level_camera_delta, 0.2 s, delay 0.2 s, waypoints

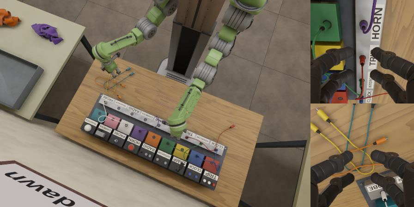R -274 1073 484, 0 100 0, 73 0 -69, 23, tips 18 -20 147, 18 20 147, -18 20 146, -18 -20 147. L 136 1075 102, 14 99 -6, 40 0 92, 23, tips 18 20 146, 18 -20 147, -18 -20 146, -18 20 147. Base. Camera 1237, 0 97 25, 100 0 0

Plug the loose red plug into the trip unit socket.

R500499502500500500500t500500500i500500500m500500500r500500500 L500499502500500500501t500500500i500500500m500500500r500500500 B532529500
